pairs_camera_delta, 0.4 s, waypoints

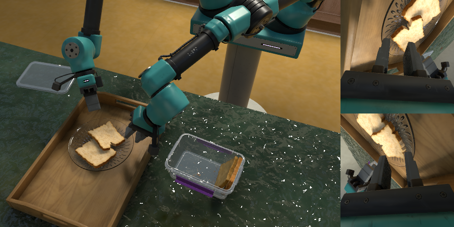R -250 -22 1128, 24 96 14, -20 -9 98, 27. L -112 62 1054, -60 49 63, -80 -41 -44, 26. Camera 1687, 1 -65 -76

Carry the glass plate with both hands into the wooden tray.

R: position x=+14 y=-53 z=-27 rotation rx=+0.1 ry=+0.2 rz=-0.1 | L: position x=+18 y=-47 z=-30 rotation rx=+0.0 ry=+0.1 rz=+0.0
